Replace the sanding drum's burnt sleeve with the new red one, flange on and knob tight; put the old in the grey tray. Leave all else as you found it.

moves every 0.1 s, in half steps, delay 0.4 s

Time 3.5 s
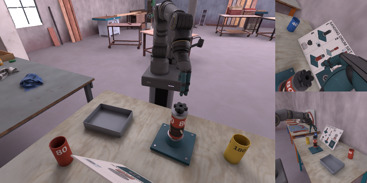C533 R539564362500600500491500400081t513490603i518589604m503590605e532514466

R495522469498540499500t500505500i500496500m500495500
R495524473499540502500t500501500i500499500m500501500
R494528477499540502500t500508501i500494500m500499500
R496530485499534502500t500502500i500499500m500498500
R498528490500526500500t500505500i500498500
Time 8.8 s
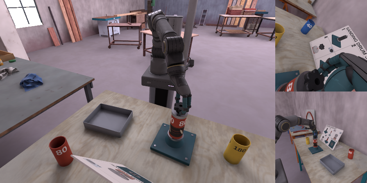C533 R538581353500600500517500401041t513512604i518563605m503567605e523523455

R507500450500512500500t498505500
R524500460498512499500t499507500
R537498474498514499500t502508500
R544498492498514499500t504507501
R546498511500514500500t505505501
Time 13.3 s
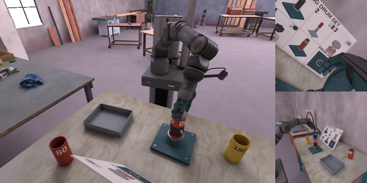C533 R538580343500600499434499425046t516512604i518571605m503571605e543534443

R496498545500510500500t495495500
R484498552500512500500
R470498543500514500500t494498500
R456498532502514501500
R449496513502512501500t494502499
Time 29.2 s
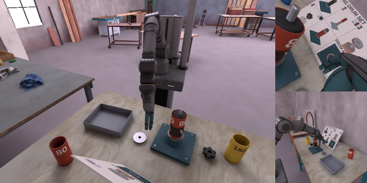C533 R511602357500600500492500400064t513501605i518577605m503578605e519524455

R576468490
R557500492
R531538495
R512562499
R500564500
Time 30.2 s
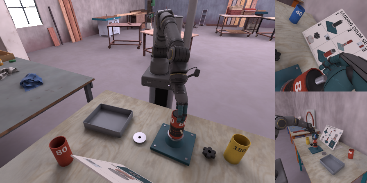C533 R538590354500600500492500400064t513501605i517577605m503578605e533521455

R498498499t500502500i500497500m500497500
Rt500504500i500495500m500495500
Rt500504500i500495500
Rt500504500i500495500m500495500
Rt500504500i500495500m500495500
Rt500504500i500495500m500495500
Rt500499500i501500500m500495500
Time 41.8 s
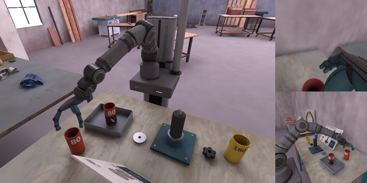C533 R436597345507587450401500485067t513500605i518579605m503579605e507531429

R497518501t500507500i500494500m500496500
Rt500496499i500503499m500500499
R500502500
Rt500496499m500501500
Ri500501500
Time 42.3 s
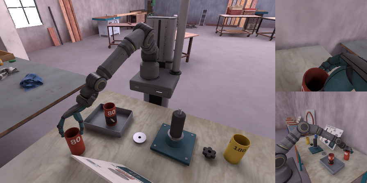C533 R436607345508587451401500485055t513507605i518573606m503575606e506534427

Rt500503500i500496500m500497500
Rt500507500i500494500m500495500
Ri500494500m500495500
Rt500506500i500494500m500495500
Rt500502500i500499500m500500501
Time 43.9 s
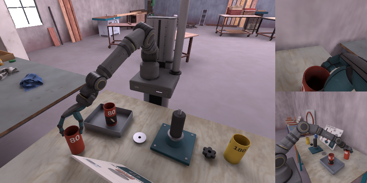C533 R437604345508587451401500485048t513509605i518570605m503570605e506533428

R607428510502488501500
R611434510502488501500
R614438509500488500500
R615440510501488498500
R617442510501488498500
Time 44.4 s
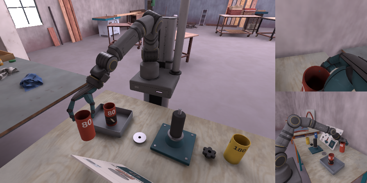C533 R451587347511586451402500478048t513509605i518570605m503570605e515522437

R617446510503488499500
R619450511502488501500
R620452510500488500500
R622454510500488500500
R622456510500488500500
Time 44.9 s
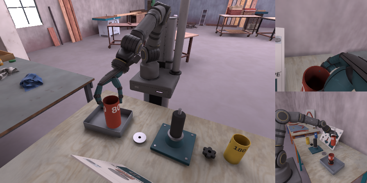C533 R477572349515587452405500469048t513509605i518570605m503570605e527514450

R622460510500488500500
R624464511501488498500
R622470510501490498500
R617480510500490500500
R607494510500490500500
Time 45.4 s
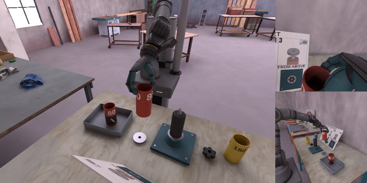C533 R505562351519587454408499461048t513509605i518570605m503570605e531510462

R577518506500492500500
R545538504501494498500
R517548502
R504542502
R498526499
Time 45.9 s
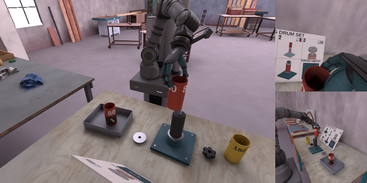C533 R534556354523587456412499453048t513509605i518570605m503570605e534510467

hold
hold
hold
hold
Rt501525495m501492499
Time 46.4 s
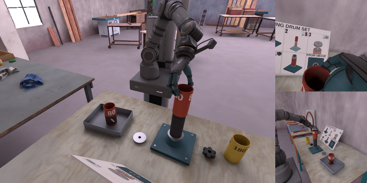C533 R539565354524587457413500451048t513509605i518570605m503570605e538511466

R496498500
R494498499
hold
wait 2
R497508501
R498518504501500498500
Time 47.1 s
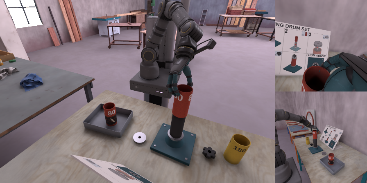C533 R538565354524587457413500451048t513510605i518570605m504570605e538511466

R498528504
R497536501
R497550501
R497564501
R497574501
R498578499
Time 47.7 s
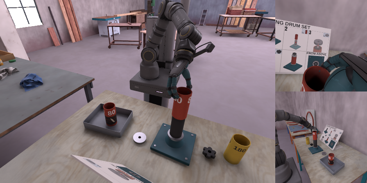C533 R538568355525587457413501451048t512510605i518570605m504570605e538511466

R497576501
R497568501
R497552501
R497536501
R497518501
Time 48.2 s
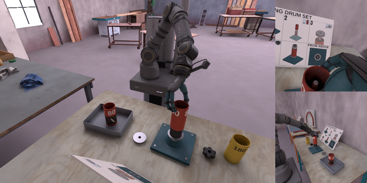C533 R538582355525587457413501451048t512510605i518570605m504570605e545514463

Rt503525495i498482497m500491498
hold
hold
R498498499t501513499i500491500m500496500
Rt499500500i501500500m501500500
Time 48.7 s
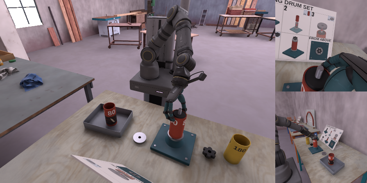C533 R538594355525587457413501451048t512509605i518570605m504570605e550518460

Rt499500500i501501500m500501500
R497498501t499499500i500502500m500502500
R497496501t500499500i500502500m500502500
R497494501t500498500i500502500m500503500
R498478499t500492500i500507500m500508500
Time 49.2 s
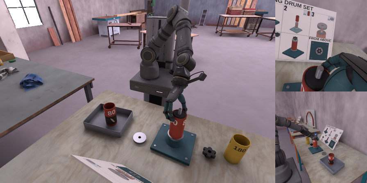C533 R538594355525587457413501451051t513507605i518571605m504571605e550518460

R498458499t500491500i500509500m500509500
R496436500501494503500i500506500m500506500
R489428499502488505500
R472442502505478509500
R452464503505470512500
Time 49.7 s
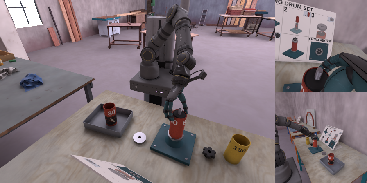C533 R538591355525587457413501451063t513502605i518577606m503577605e549518460

R438494503506462514500
R434514503506460516500
R436528504507458517500
R439534506507460517500
R442538505507458517500
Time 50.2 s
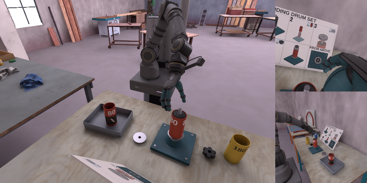C533 R533579355526589463421497439072t513497605i518581606m503581605e539512464

R444544506507458517500
R445546504506458516500
R447548503506460516500
R452552503507460517500
R455554505507458517500
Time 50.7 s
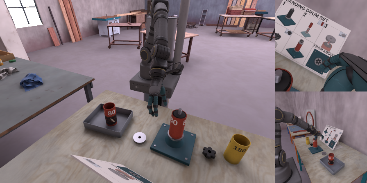C533 R521586357524594475443493418072t513497605i518581606m503581605e527510461

R458556504508458515500
R461556503506458514500
R469560500506458516500
R472562502506458516500
R478566500506460516500
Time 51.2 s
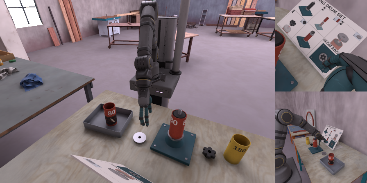C533 R508599358516598488477492403072t513497605i518581606m503581605e513512455

R482566500506460514500e457538466
R491562500505466513500e469534467
R496552500504474511500e477530473
R497532501504486506500e486518484
R497514501
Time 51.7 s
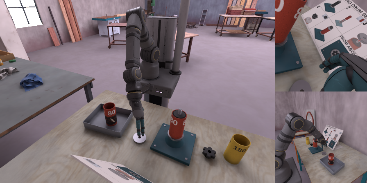C533 R502613359506600497510496401072t513497605i518581606m503581605e497518448

hold
hold
hold
hold
hold
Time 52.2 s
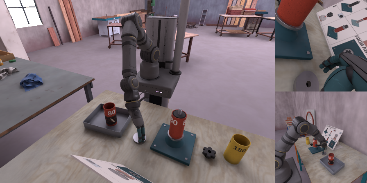C533 R500622359500600500524500403072t513497605i518581606m503581605e492524443

R500498500
hold
hold
R500500500
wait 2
R500506500t500505500i499496500m500496500
R500516500
R500528500t500502500i500499500m500501500
R499534502t500506500i500496500m500498499
R499530502t500501500i500499500m500499500
R499522502t500506500i500496500m500497500
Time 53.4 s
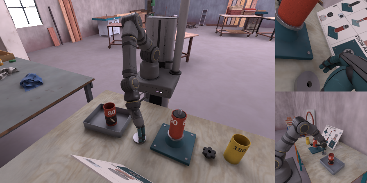C533 R501623359500600500524500403067t513499605i518579606m503579605e492524443

R498512499t500498500i500501500m500499501
hold
hold
Rm500501500
hold
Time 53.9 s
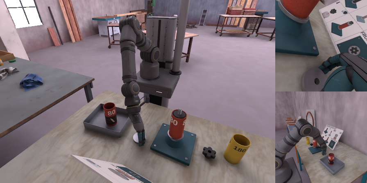C533 R501629359500600500524500403059t513505605i518575606m503577605e490528440

Rt500501500i500498500m500498500
Rt500503500i500496500m500495500
hold
Rt500503500i500496500m500495500
Rt500503500i500496500m500495500
Rt500503500i500496500m500495500
R499500502i500499500m500499499
Rt500513500i500493500m500496499
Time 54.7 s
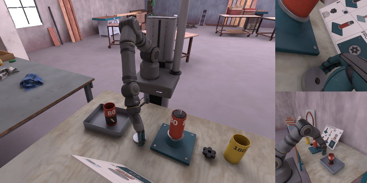C533 R501629359500600500524500403055t513505605i518573606m504572606e489528440

Rt501522498i500487499m500493499
Rt501525496i500485498m500491498
R500496500t502525496i499484498m500490498
R500484500i499483498
R500466500
R503438499500502500500
R507412499500504500500
R517392497500506500500
R526384497500508500500
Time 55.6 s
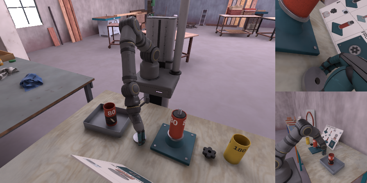C533 R501629359500600501524500403051t513507605i518571605m503570605e490528440

R538382494500510500500
R547386494500510500500
R559390493500508500500
R567398490500508500500
R577404488500508500500
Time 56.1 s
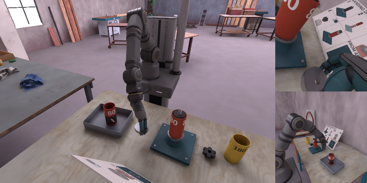C533 R503610358500600500521500402051t513507605i518571605m503570605e500518447

R584414488500508500500
R592428489500508500500
R593446487500508500500
R580478490500508500500t500525496
R560506491
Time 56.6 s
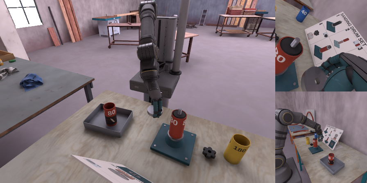C533 R517586356500600500514500401051t513507605i518571605m503570605e513511455

R533526496498504499500
R514528498
R502520501
hold
hold
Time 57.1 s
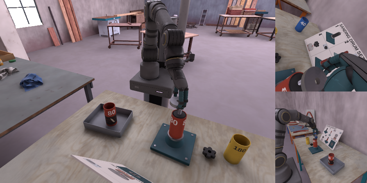C533 R537576354499600501508501400051t512507605i518571605m503570605e519511455

hold
hold
R497502501
R497506501
R498510499
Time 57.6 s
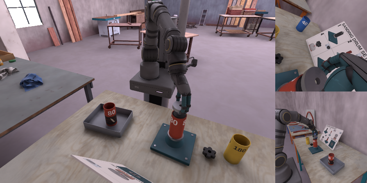C533 R538580354500600500507500400051t512507605i518571605m503570605e520512454

R498510499
R498510499
R497510501
R499510502
R499510502
R497510501
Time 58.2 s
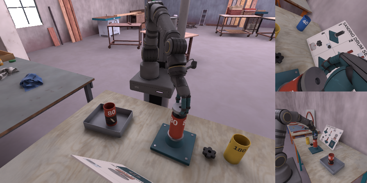C533 R538583354500600500507500400051t512507605i518571605m503570605e520512453

R497510501
R497510501
R498510499
R498506499t502525496m501491499
hold
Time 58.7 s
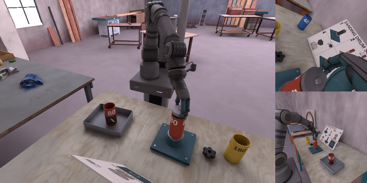C533 R538585354500600500507500400051t512507605i518571605m503570605e520512453

hold
Rt501513499i499492499m500495499
Rt500499500i499500500m499500500
Ri500501500m500501500
R497498501t500499500i500501500m500502500
Rt500499500i500502500m500502500
R497494501t500498500i500503500m500503500
R499478502t500493500i500507500m500507500
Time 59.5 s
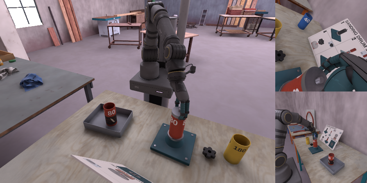C533 R538587354500600500507500400052t512506605i517571605m503571605e520513452

R500460500t500494500
R506444496t501497500i500503500
R516442490500502500500
R539464479500504500500m501501500
R557498470500506500500
R572538462500506500500
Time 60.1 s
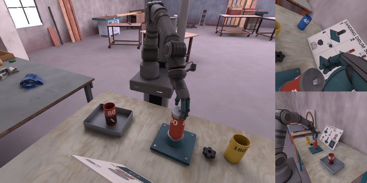C533 R538584354500600500507500400067t512499605i517579605m503578606e520512453

R576564459500508500500
R575584461500508500500
R571592463500508500500
R565600467498508499500
R557604470498508499500
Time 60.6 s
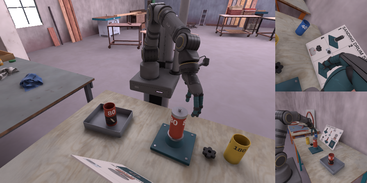C533 R546578350500600500505500400068t513499605i517579605m504580605e523514448

R545606475498508499500
R533602483498506499500
R519586489498504499500
R509562495
R501534498
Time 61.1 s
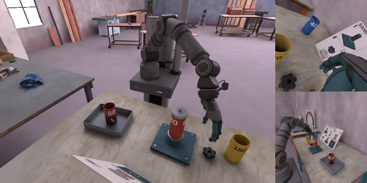C533 R563598341499600501498501400068t513499605i517579605m504580605e535526435

R497514501
R497502501500502500500
hold
hold
R497508501t500502500i500498500m500498500
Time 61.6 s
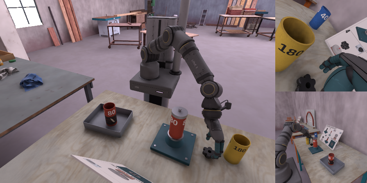C533 R569618338500600500495500400068t513499605i517579605m504580605e542536429

R497516501500498500500t500504500i500496500m500495500
R497528501i500496500
R497534501t500504500i500496500m500495500
R499532502t500503500i500495500m500495500
R499526502t500504500
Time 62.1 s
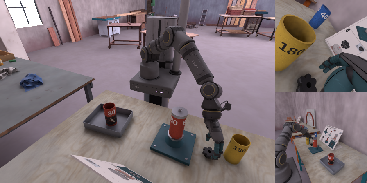C533 R569619338500600500494500400067t513500605i517579605m504580605e542537429

Rt500501500i500499500m500499500
Rt500510500i500494500m500497500
Rt499500500i500499500m500499500
Rt500508499i500494499m500497499
Rt500497500i500502500m500501500
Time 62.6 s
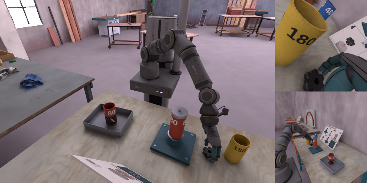C533 R569626338499600500495500400054t513505605i517572605m504572605e543540428

Rt500501500i500498500m500497500
Rt500504500i500495500m500495500
Rt500505500i500495500
Rt500504500i500495500m500495500
Rt500499500i500495500m499500500
hold
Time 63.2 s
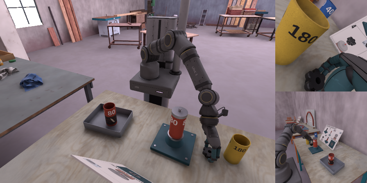C533 R569626338499600500495500400047t513510605i517569605m504570605e544540428

Rt500506499i500498499m500498499
Rt501517497i500494499m500494499
Rt502526494i500488497m501492498
Ri500486497m500491498
R498496499t502524494i500484496m500489498
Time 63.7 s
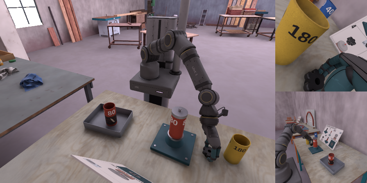C533 R569626338499600500494500400040t513511605i517561605m503566605e544540428

R498484499
R497464501500496500500
R495434502500486500500i499486496
R491408505501474498500
R483388507501466498500
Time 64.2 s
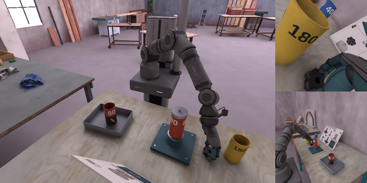C533 R569626338499600500494500400035t513516604i518561605m503565605e544540428

R475380510500462500500
R466376515500460500500
R458378522500458500500
R447382526501458498500
R441388529501458498500
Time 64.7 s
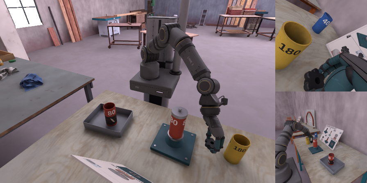C533 R568611339500600500508500400034t513515605i518560605m503564605e535532430

R431396533501458498500
R423404538500458500500
R418424540500462500500
R421450539503464499500
R433492532503470499500
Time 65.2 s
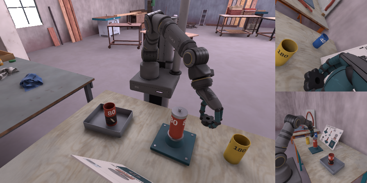C533 R558585343500600500538500408034t513515605i518560605m503564605e518521438

R451526523503474499500
R473542514501482498500
R488540505
R495524502
R497510501502500501500
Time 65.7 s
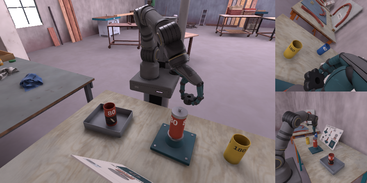C533 R542570352499600499564500423034t513515605i518560605m503564605e506517446

hold
hold
hold
R498500499
R499500497
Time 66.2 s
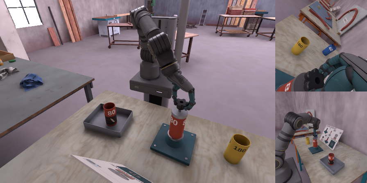C533 R538577353500600500569500428034t513515605i518560605m503564605e502518446

R497502496
R498506499
R498510499
R499512502
R497508501
R497504501
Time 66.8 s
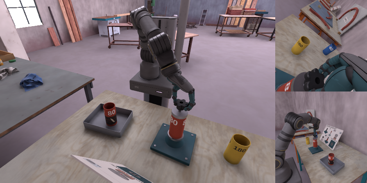C533 R538578353500600500569500428034t513515605i518560605m503564605e503518445

Rt501524493m501490497
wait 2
R497500501500528500500
R497500501500558500500
R496502503500578500500
R496502503500582500500
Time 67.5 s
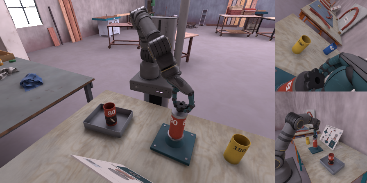C533 R538580353500600500569500428034t513516604i518560605m503564605e502518445

R496502503500582500500
R496500503500578500500
R497500501500554500500
R497500501
hold
